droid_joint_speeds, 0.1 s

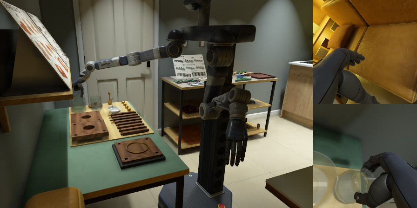R joints 41 77 -81 19 70 -43 12, 673 -560 105, 0 0 -100, 86 -51 0, 46, tips 15 16 124, 24 78 125, 6 76 125, -10 40 61, -21 40 55. L joints 84 -6 -7 123 17 -84 -27, 223 480 87, 0 0 -100, -70 -72 0, 96, tips 15 12 123, 21 -106 124, 4 -106 125, -13 -107 122, -28 -104 102. Torso joints 614. Base. Camera 810 1046 547, -41 -86 -32, -90 43 0

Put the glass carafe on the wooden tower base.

[0.15, 0.09, -0.02, 0.27, -0.08, -0.14, 0.14, 0.67, 0.000, 0.000, 0.000, 0.000, 0.000, 0.000, 0.000, 0.000, 0.000, 0.000, 0.000, 0.000, 0.000, 0.000, 0.000, 0.01, 0.00, 0.01, 0.00, 0.01, 0.00, -0.01, 0.00, 0.000, 0.000, 0.000, 0.000, 0.000, 0.000, 0.000, 0.000, 0.000, 0.000, 0.000, 0.000, 0.000, 0.000, 0.000, 0.001, 0.000, 0.000, 0.00]
